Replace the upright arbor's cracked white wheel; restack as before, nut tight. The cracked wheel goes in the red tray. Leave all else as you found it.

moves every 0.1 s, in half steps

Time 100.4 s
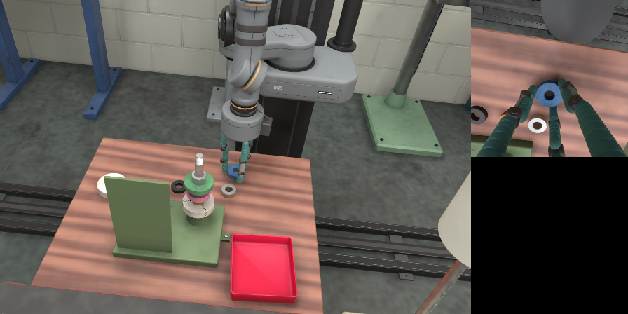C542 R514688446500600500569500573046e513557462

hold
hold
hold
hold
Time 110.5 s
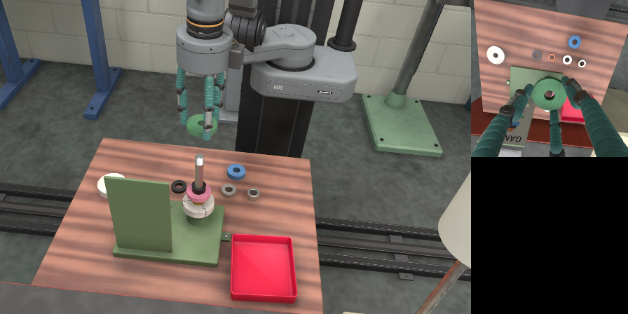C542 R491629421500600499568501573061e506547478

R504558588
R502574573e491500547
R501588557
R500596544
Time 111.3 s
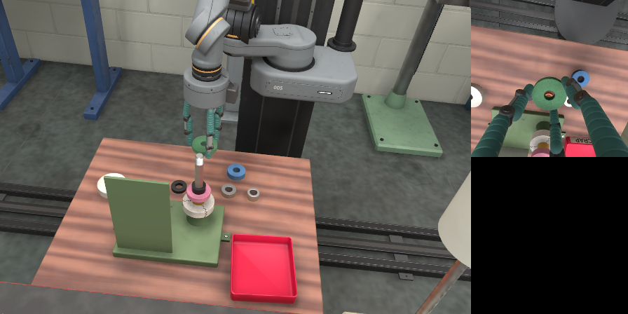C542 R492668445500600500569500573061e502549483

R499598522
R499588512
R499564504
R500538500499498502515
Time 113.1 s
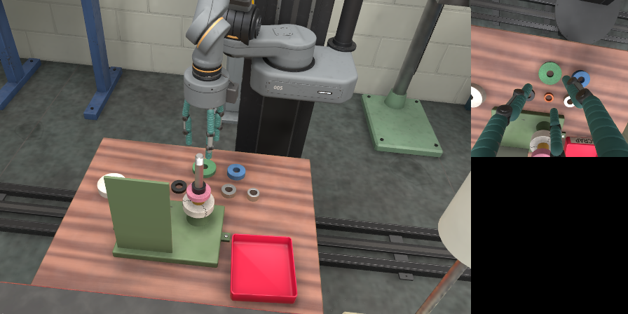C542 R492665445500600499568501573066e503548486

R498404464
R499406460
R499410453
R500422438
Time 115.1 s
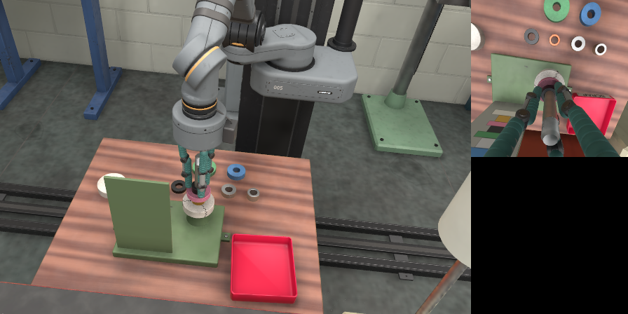C542 R491659404501600500568500573029e502560456

R500472500
R500442500499500502492
R500414500
R498398499
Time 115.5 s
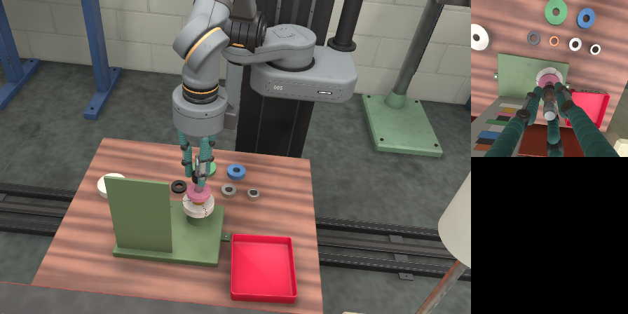C542 R491648404500600499568500573028e504556459

R497392500
R493400507501500498504
R470434528
R445470549502500501500
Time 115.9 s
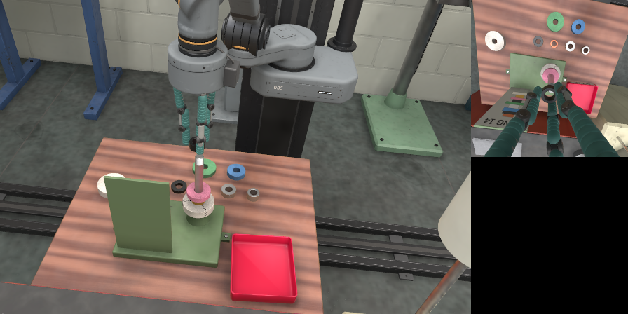C542 R488629406501600499568500573028e504552463

R429506562
R428532567e461500548
R436558560e462506539
R446576552
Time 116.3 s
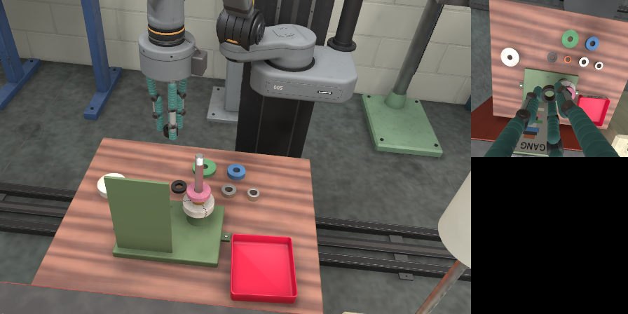C542 R474633418500600500568500573028e497552473

R459588537
R468596528
R473598525
R474600523
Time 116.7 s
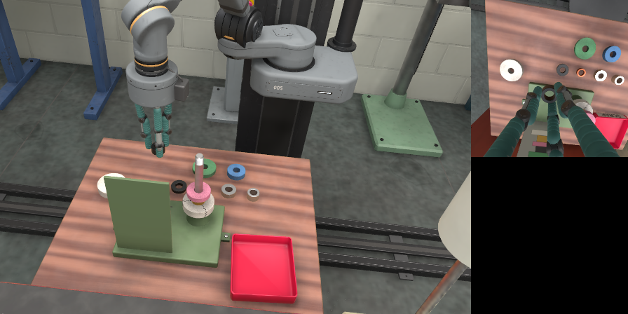C542 R465656427500600500568500573028e491555473

R474602523
R477600523
R483598517
R489590509
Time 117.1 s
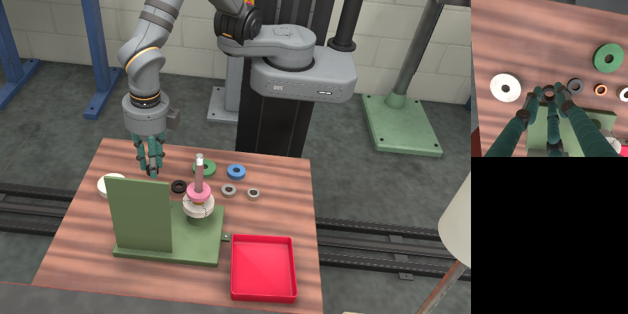C542 R460678432500600500568500573028e483564468

R495566504
R500538500500500500515
R500516500
hold
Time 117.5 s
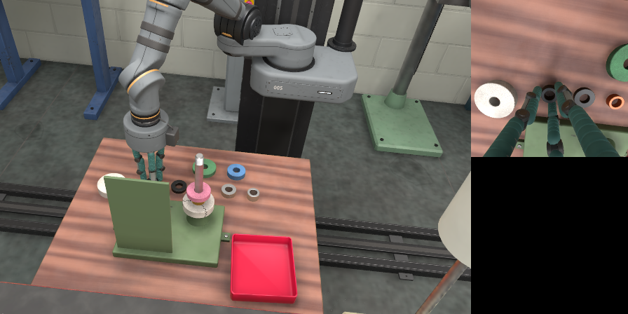C542 R459688432500600500568500573033e480569464

R500500500
hold
hold
hold
hold
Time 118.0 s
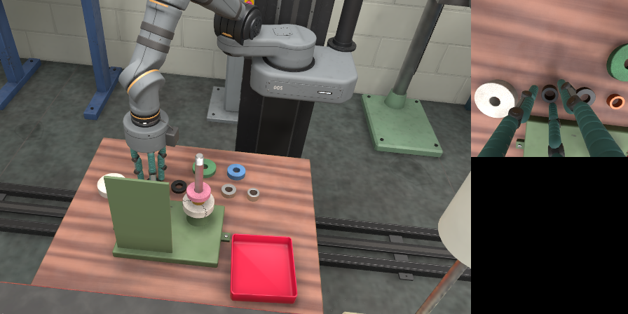C542 R459688432500600500568500573043e480569464

R500476500
R501448498
R505420496e523462536
R510406493500500500524
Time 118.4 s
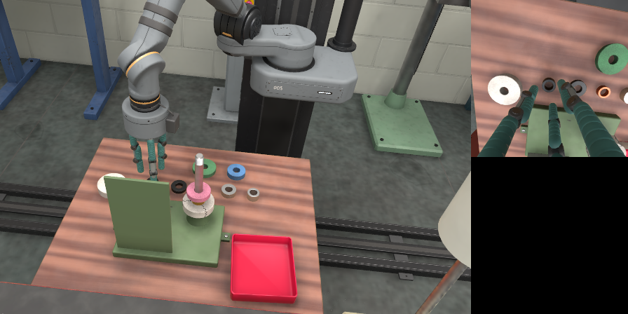C542 R460675432500600500568500573043e483564469

R515400486
R522402479
R523404477
R523404477
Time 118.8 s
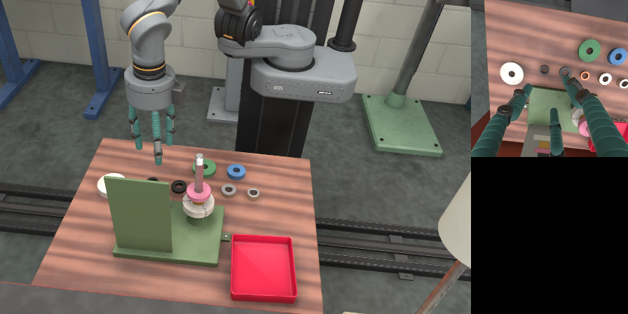C542 R464654428500600500569500573068e490555474

R528406474
R536412467
R548424456
R558438446
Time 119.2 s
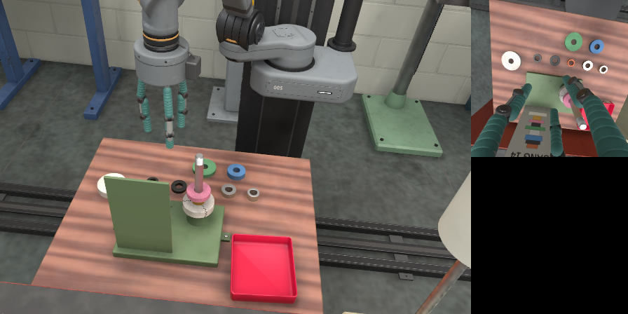C542 R473636420500600500568500573067e497551474

R567458437
R572478433
R568504438
R557530447
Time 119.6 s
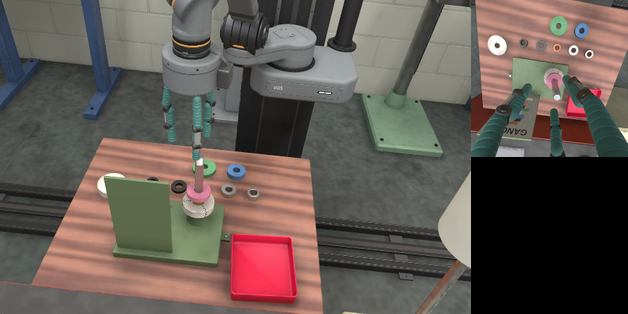C542 R488633406500600500569500573067e503552464

R532564469
R510588490
R500600500
R499600502e486528485
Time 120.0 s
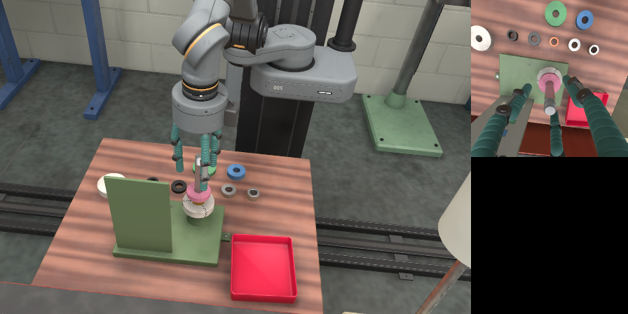C542 R491652404500600501569499573067e504557458

R500584500e488526486
R500560500497500500477e492520487
R500532500e495512497
R500512500e497506500
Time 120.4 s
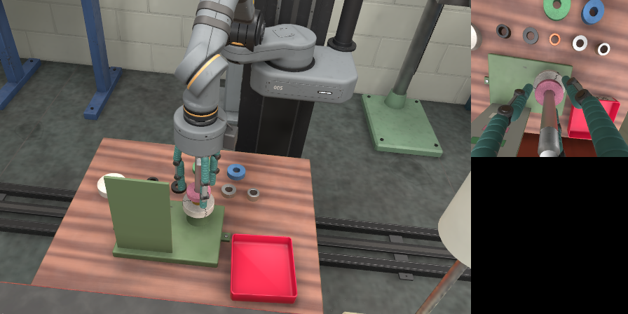C542 R491663404500600500568500573061e502561455

hold
hold
hold
hold
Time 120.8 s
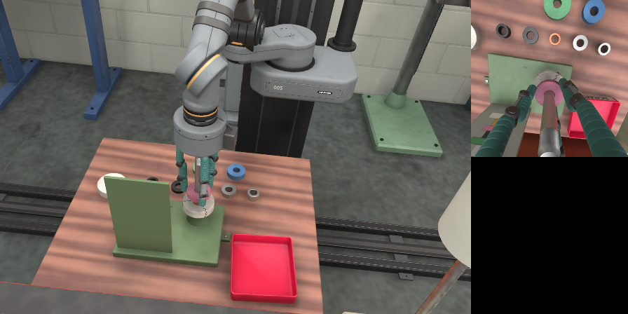C542 R491663404500600500568500573050e502561455

R499500502500500500492
hold
R500500500
hold
R500496500
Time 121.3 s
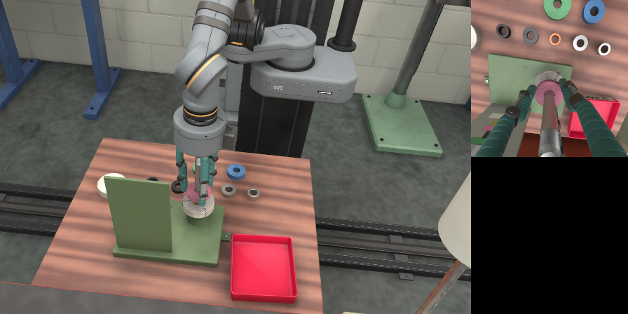C542 R491663404500600500568500573050e502561455

R500474500
R500446500
R500418500
R500402500
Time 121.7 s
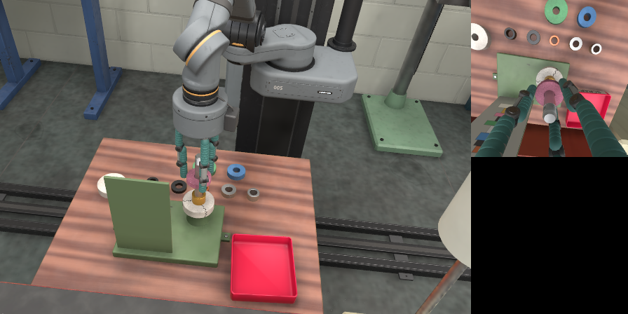C542 R490650404500600499568501573050e503558458

R500394500
R499396504
R492416521
R480440542
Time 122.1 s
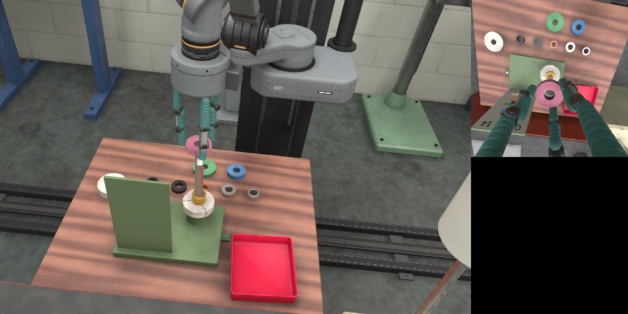C542 R489630407500600499568501573050e505552463

R466474569
R459504589
R460530592
R463546584
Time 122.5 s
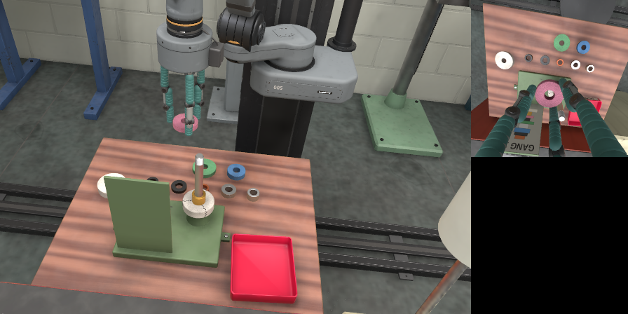C542 R481632425500600499568501573050e502548478

R468564573
R472578564
R476588551
R479592544
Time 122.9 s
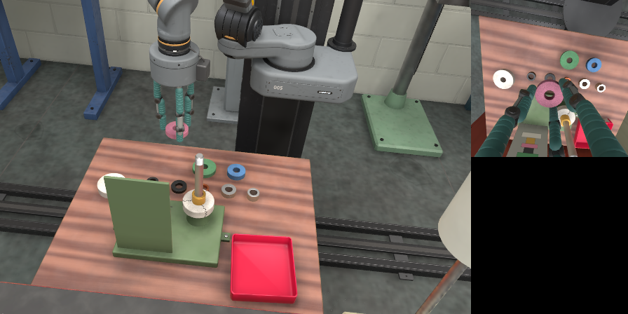C542 R475650438500600500568500573050e499548485

R481594541
R484594540e469524492
R482594539
R483594537
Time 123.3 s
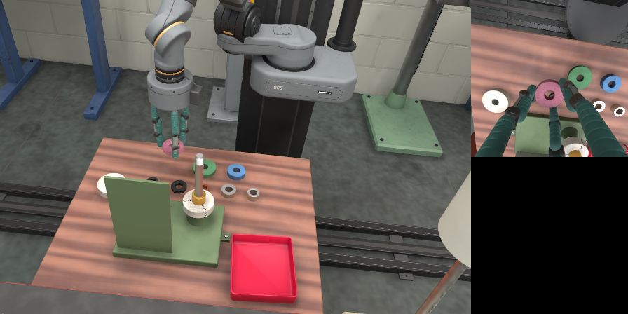C542 R471671447500600500569500573050e492553482

R487592525
R492586514
R497564508
R499538502500500500515
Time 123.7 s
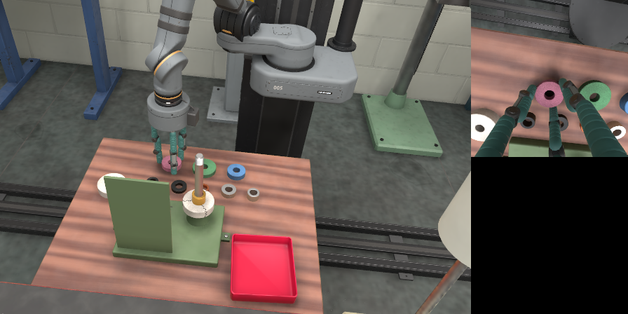C542 R470688450500600500568500573050e485561475

R500516500
hold
hold
hold
hold
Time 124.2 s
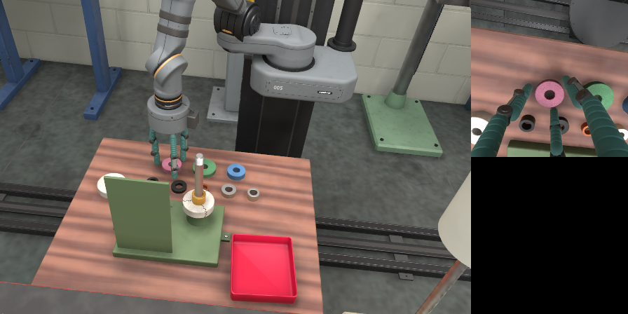C542 R470689450500600500569500573065e484563474

R500472500
R500440497
R505414489
R512402476500498500480
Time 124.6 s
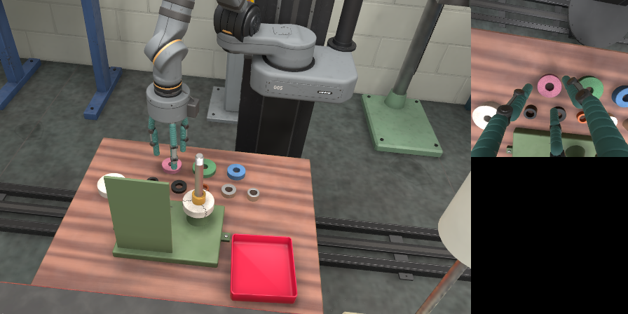C542 R470677449500600500569500573065e488556479

R515400464
R520402458
R521402453
R522402452
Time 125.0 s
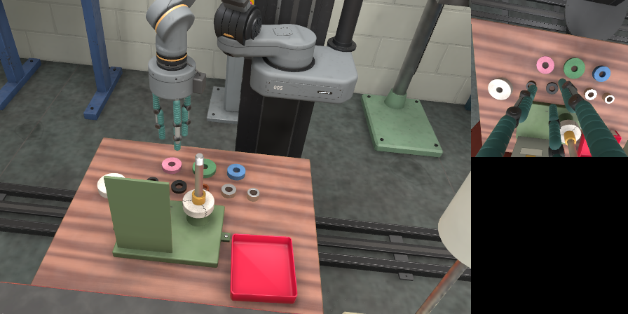C542 R474656440500600499568500573045e496549485

R523404447
R527412441
R534426428
R537440416
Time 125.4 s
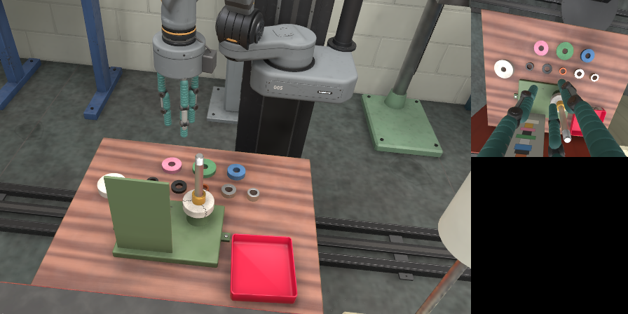C542 R480636428500600500568500573045e501547481

R543460405
R544482404
R537514416e508528430
R529546435
